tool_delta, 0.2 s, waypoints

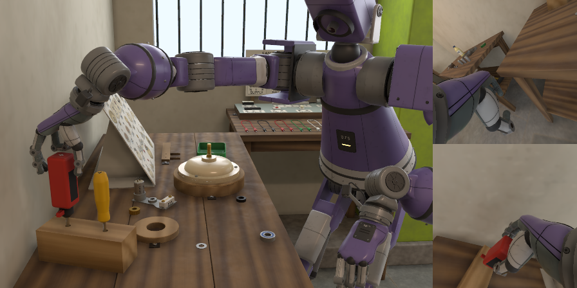R -309 309 844, 0 100 -1, -97 0 23, 62, tips 15 8 125, 24 86 126, 6 85 125, -10 40 66. L 270 532 776, -2 100 -3, 62 3 78, 23, tips 17 -20 106, 16 -74 108, 6 -43 74, -10 -40 66. Base. Camera 509, 0 29 96, 100 -1 0

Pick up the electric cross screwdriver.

R500500510500499500501t500500500i500500499m500500500r500500499 L500501501500500500501t500500500i500499500m500500499r500500499 B500500500
